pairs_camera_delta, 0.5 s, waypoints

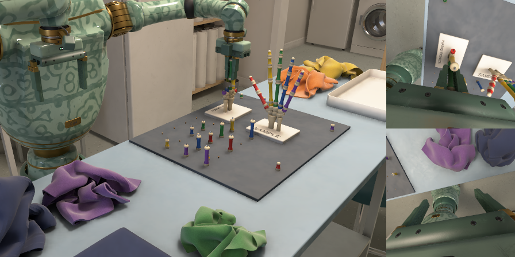R -317 -94 1002, -2 90 43, -66 31 -68, 110. L 130 -183 1417, -3 91 41, 76 29 -58, 14. Base. Camera 1391, 2 -90 -43

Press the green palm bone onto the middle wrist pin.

L: position x=-1 y=+17 z=+8 rotation rx=-1.1 ry=-0.2 rz=+0.3 grip=-14 | base forward=+0 left=+0 turn_left=+0.0
